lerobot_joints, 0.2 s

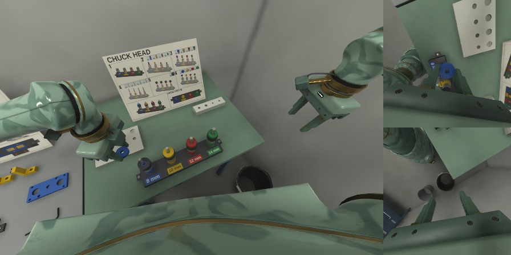R joints 71 88 -59 131 -126 117 95, 321 -378 215, 0 0 -100, 100 -1 0, 58. L joints 74 52 -72 141 127 -126 -151, 303 189 169, 0 0 -100, 98 -21 0, 37. Torso joints 378. Base. Camera 122 -9 541, 54 -7 -84, -12 -99 0
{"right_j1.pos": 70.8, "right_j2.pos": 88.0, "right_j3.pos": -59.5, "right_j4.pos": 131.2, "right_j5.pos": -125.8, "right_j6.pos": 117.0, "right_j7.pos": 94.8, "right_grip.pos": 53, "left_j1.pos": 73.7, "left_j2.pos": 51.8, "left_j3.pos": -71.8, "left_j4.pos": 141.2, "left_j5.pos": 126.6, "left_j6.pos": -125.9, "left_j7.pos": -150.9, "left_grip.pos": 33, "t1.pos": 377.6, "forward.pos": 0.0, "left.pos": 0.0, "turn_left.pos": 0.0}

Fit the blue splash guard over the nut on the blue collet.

{"right_j1.pos": 70.8, "right_j2.pos": 87.9, "right_j3.pos": -59.4, "right_j4.pos": 131.3, "right_j5.pos": -125.8, "right_j6.pos": 117.0, "right_j7.pos": 94.8, "right_grip.pos": 53, "left_j1.pos": 76.4, "left_j2.pos": 46.6, "left_j3.pos": -73.4, "left_j4.pos": 143.0, "left_j5.pos": 129.1, "left_j6.pos": -126.7, "left_j7.pos": -149.6, "left_grip.pos": 26, "t1.pos": 377.6, "forward.pos": 0.0, "left.pos": 0.2, "turn_left.pos": 0.0}
